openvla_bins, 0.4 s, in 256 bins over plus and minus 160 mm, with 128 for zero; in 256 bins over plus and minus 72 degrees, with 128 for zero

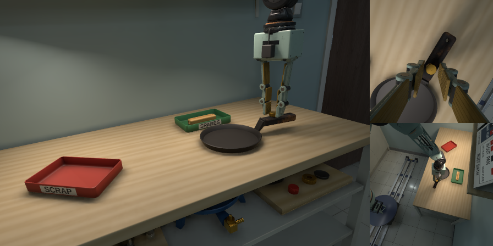R 298 -50 729, 7 94 34, 62 23 -75, 33. Camera 1115, -8 -94 -34

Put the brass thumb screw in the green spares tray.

128 128 128 133 187 150 47
